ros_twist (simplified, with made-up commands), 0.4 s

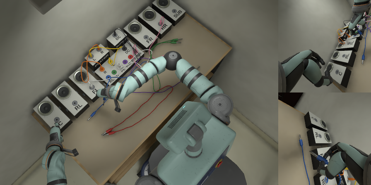R 568 40 128, 11 -17 -98, 85 52 0, 3, tips 16 27 90, 16 48 91, 6 38 53. L 557 315 231, 23 -12 -97, -84 47 -26, 12, tips 14 -22 90, 14 -57 91, 6 -37 62. Base. Camera 135 244 1421, 23 -25 -94, -73 -68 0

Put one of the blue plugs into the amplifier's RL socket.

right_twist: {linear: {x: 0.034, y: -0.076, z: 0.023}, angular: {x: -0.52, y: -0.37, z: 0.30}}
right_gripper: {position: 0.000}
right_thumb: {thumb_x: 0.000, thumb_y: 0.000, thumb_z: 0.000}
right_index: {index_x: 0.000, index_y: 0.000, index_z: 0.000}
right_middle: {middle_x: 0.000, middle_y: 0.000, middle_z: 0.000}
left_twist: {linear: {x: 0.000, y: 0.000, z: 0.000}, angular: {x: 0.00, y: 0.00, z: 0.00}}
left_gripper: {position: 0.012}
left_thumb: {thumb_x: 0.000, thumb_y: 0.000, thumb_z: 0.000}
left_index: {index_x: 0.000, index_y: 0.000, index_z: 0.000}
left_middle: {middle_x: 0.000, middle_y: 0.000, middle_z: 0.000}
cmd_vel: {linear: {x: 0.000, y: 0.000}, angular: {z: 0.000}}
